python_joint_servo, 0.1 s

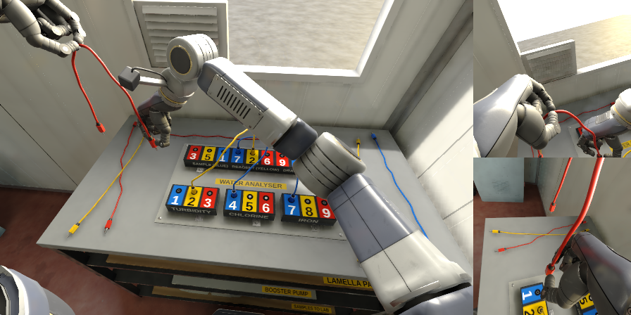R joints -19 84 -52 52 72 -81 16, 462 241 1037, -33 10 -94, 56 82 -11, 11, tips 17 28 106, 18 63 107, 6 44 74, -10 40 66, -21 39 60. L joints 66 89 -29 88 89 -93 30, 488 325 1242, 25 -46 -85, -97 -5 -25, 0, tips 18 -38 107, 19 -52 108, 7 -45 63, -10 -43 56, -22 -42 51. Torso joints 527. Base. Camera 113 10 1388, 68 6 -73, 9 -100 0
right.servo_j([-0.327, 1.471, -0.915, 0.916, 1.254, -1.417, 0.276])
right.gripper.move(0.011)
right.move_thumb(0.017, 0.028, 0.106)
right.move_index(0.018, 0.063, 0.107)
right.move_middle(0.006, 0.044, 0.074)
right.move_ring(-0.010, 0.040, 0.066)
right.move_little(-0.021, 0.039, 0.060)
left.servo_j([1.154, 1.547, -0.509, 1.539, 1.546, -1.619, 0.516])
left.gripper.move(0.000)
left.move_thumb(0.018, -0.038, 0.107)
left.move_index(0.019, -0.052, 0.108)
left.move_middle(0.007, -0.045, 0.063)
left.move_ring(-0.010, -0.043, 0.056)
left.move_little(-0.022, -0.042, 0.051)
torso.move(0.527)
base.move(0.000, 0.000, 0.000)

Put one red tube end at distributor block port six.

right.servo_j([-0.330, 1.467, -0.919, 0.923, 1.247, -1.413, 0.293])
right.gripper.move(0.006)
right.move_thumb(0.017, 0.031, 0.106)
right.move_index(0.019, 0.059, 0.107)
right.move_ring(-0.010, 0.040, 0.065)
left.move_thumb(0.018, -0.046, 0.103)
left.move_index(0.021, -0.046, 0.104)
left.move_ring(-0.010, -0.043, 0.055)
left.move_little(-0.021, -0.041, 0.051)
